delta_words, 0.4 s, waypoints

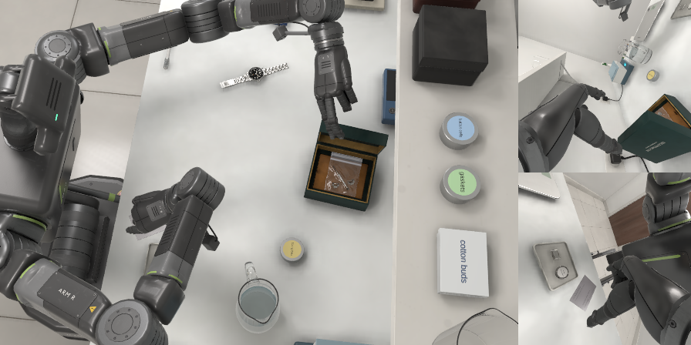R -212 1271 422, -14 94 31, -91 0 -41, 71, tips 15 -12 123, 15 104 124, 6 43 74, -10 41 66, -21 39 59. L 185 1115 603, 45 81 -36, 26 27 93, 96, tips 15 12 123, 24 -105 125, 6 -106 125, -10 -40 66, -21 -39 60. Camera 2124, 1 92 39, 100 -1 0

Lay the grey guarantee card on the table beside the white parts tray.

done
